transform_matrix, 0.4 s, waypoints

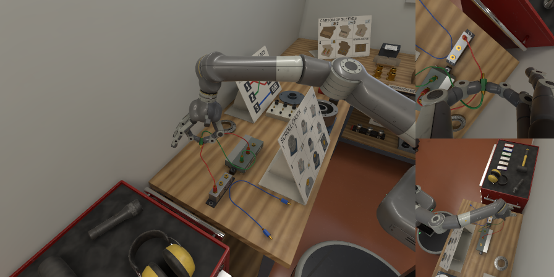R 697 390 207, 4 21 -98, 60 77 19, 8, tips 0 -19 159, 30 94 176, 0 12 161, -30 95 177. Camera 156 743 783, 61 -44 -66, -61 -79 -4
matrix: -0.796 0.604 0.036 0.697 0.596 0.774 0.211 0.390 0.100 0.189 -0.977 0.207; gripper: 0.008; thumb: 0.000 -0.019 0.159; index: 0.030 0.094 0.176; middle: 0.000 0.012 0.161; ring: -0.030 0.095 0.177

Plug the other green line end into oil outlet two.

matrix: -0.887 0.330 0.323 0.698 0.327 0.943 -0.066 0.383 -0.326 0.047 -0.944 0.182; gripper: 0.000; thumb: 0.000 0.004 0.142; middle: 0.000 -0.021 0.135; ring: -0.030 0.094 0.176
